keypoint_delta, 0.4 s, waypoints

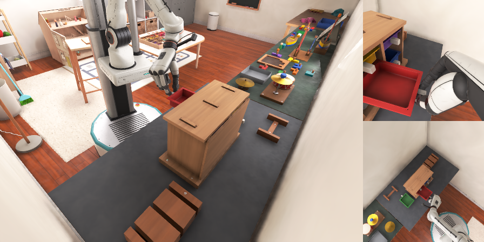R -14 475 733, 30 92 -25, -64 -1 -77, 1, tips 22 50 177, 24 81 178, 9 64 89, -14 61 79, -31 59 72. Base. Camera 632, 4 66 75, 100 -6 0

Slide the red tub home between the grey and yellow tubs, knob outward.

R514502494499501498505501505t505522493i503479492m500500500r499500500l501500500 B500500500
